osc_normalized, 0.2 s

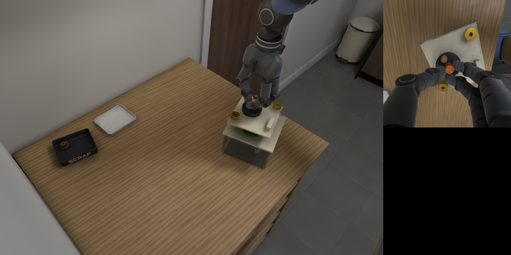R 627 -169 197, 1 1 -100, -98 18 -1, 4, tips 0 -13 176, 15 20 179, -15 6 177. Base. Camera 386 428 754, 41 -53 -74, -77 -63 3

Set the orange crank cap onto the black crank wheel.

[0.000, 0.000, 0.000, 0.000, 0.000, 0.000, 0.92, 0.000, -0.025, -0.001, 0.000, 0.033, 0.004, 0.000, 0.017, -0.001, 0.000, 0.000, 0.000]
